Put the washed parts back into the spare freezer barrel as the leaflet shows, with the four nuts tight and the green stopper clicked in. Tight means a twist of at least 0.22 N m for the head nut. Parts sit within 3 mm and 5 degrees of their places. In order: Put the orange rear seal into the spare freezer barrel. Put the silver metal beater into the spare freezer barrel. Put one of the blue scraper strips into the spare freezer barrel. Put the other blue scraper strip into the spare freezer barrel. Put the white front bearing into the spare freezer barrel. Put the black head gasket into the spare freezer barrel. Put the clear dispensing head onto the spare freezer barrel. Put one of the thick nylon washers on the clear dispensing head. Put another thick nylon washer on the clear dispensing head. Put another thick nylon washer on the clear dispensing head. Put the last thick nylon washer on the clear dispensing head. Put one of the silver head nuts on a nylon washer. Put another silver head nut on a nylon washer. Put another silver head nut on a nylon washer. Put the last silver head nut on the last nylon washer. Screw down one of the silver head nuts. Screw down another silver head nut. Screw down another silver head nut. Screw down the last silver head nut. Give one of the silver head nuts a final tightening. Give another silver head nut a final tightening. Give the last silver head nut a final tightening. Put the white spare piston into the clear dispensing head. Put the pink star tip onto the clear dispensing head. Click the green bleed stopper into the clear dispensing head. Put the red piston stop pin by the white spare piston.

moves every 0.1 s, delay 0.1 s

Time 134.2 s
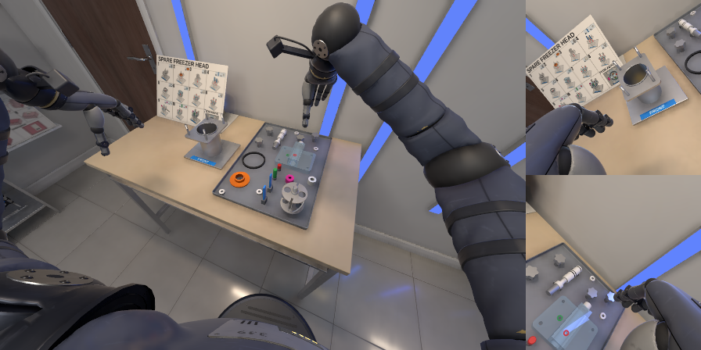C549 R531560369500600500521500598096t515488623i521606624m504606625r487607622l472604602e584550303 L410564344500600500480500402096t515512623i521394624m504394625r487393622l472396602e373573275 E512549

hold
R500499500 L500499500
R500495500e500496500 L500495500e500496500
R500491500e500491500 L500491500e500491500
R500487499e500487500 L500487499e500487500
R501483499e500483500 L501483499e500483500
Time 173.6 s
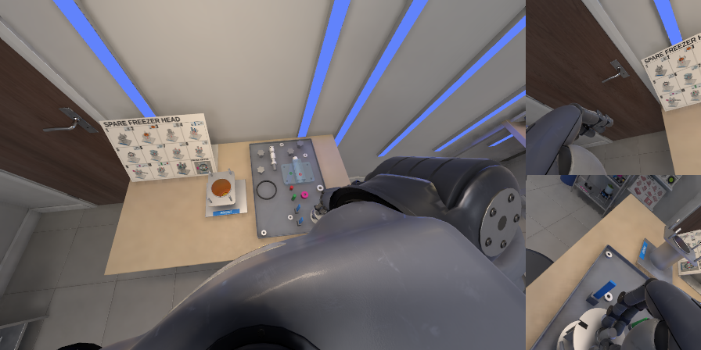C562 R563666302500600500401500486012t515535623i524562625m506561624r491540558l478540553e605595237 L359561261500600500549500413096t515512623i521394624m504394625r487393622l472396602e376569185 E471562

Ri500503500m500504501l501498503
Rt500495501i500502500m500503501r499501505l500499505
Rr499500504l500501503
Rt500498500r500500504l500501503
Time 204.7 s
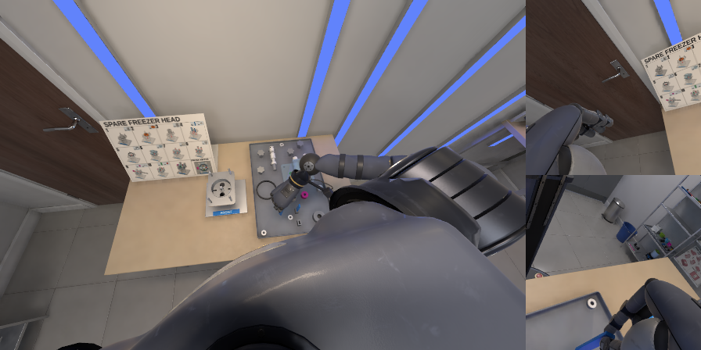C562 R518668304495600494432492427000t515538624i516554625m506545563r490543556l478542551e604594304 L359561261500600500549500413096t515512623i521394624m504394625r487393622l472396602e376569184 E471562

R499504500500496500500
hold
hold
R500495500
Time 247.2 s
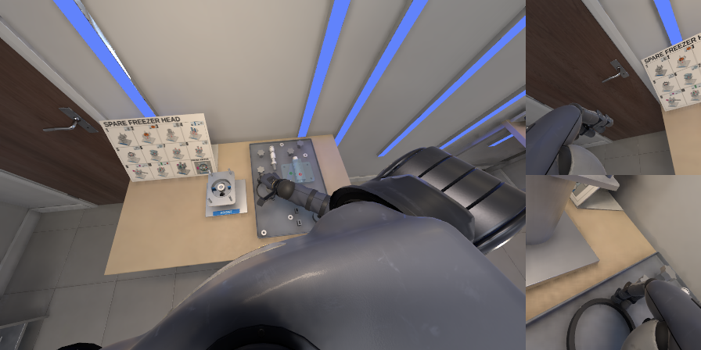C562 R505690335499600502447498585094t514492624i524601625m506601625r490541558l479539553e585618274 L359561261500600500549500413096t515512623i521394624m504394625r487393622l472396602e376569185 E471562

R500486500500498500500
R498475500500496500500
R496466499500494500500r499501499l500501499e515489516
R490458498500491500500
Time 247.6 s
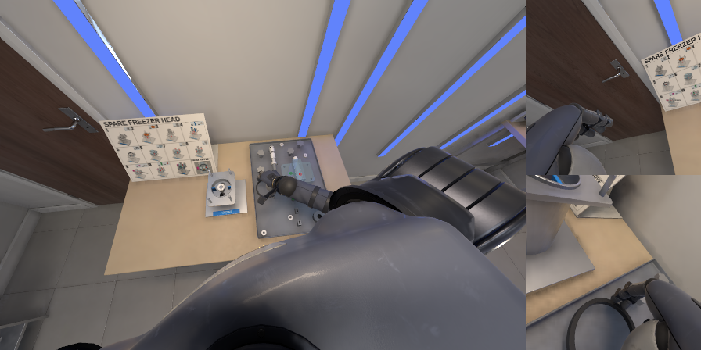C562 R504680334499600502442498581094t514492624i524601625m506601625r490541557l479540552e589615278 L359561261500600500549500413096t515512623i521394624m504394625r487393622l472396602e376569185 E471562

R485454498500490500500
R480453496500490500500t501515502r500501499l500501499
R476455495500490500500
R472457495499489500500
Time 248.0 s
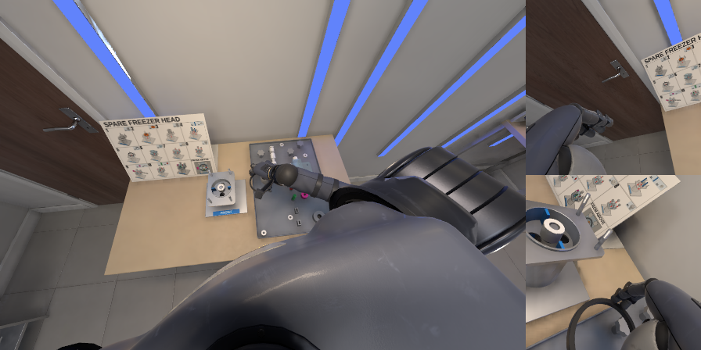C562 R496660333498600502430497572094t515492624i524601625m506601625r490542556l478541551e590613288 L359561261500600500549500413096t515512623i521394624m504394625r487393622l472396602e376569185 E471562

R468460494499489500500
R464464493500490500500
R461468492500490500500
R457474491499489500500
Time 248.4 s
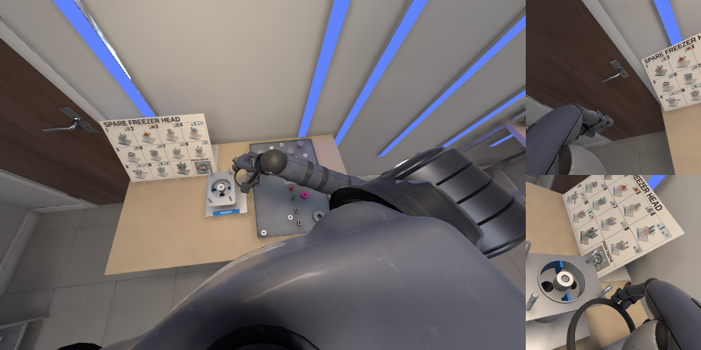C562 R480644329498600502420498559094t515492624i524601625m506601625r490543556l478542551e577616298 L359561261500600500549500413096t515512623i521394624m504394625r487393622l472396602e376569185 E471562

R454482491500489500500
R454497491500490501500
R459514492500490501500
R473530494500491500500
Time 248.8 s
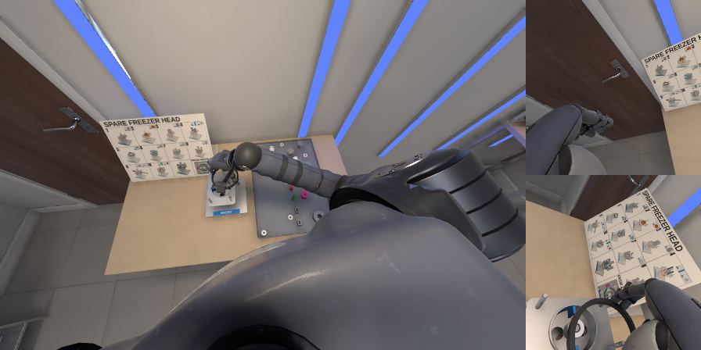C562 R459644325498600501410498544094t515492624i524601625m506601625r490543556l478542551e560618303 L359561261500600500549500413096t515512623i521394624m504394625r487393622l472396602e376569185 E471562

R487539497500493500500
R496537499500496501500
R501528500
R502516501
